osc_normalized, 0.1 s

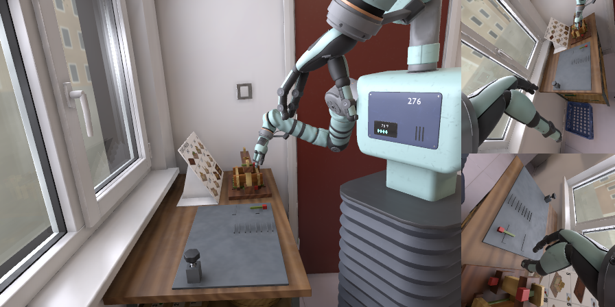R 182 -556 181, 10 -31 -94, 84 54 -9, 9, tips 23 23 105, 18 60 105, 5 29 64. L 479 139 494, 0 0 -100, -34 94 0, 81, tips 13 10 103, 18 -89 104, 3 -90 105. Base. Camera 772 461 557, -40 -88 -27, -90 43 -8

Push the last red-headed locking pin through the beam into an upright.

[0.006, 0.038, -0.031, 0.041, 0.001, -0.176, 0.78, 0.000, 0.000, 0.000, 0.000, 0.000, 0.000, 0.000, 0.000, 0.000, 0.000, 0.000, 0.000, 0.000, 0.000, 0.000, -1.00, 0.000, 0.000, 0.000, 0.000, 0.000, 0.000, 0.000, 0.000, 0.000, 0.000, 0.000, 0.000]
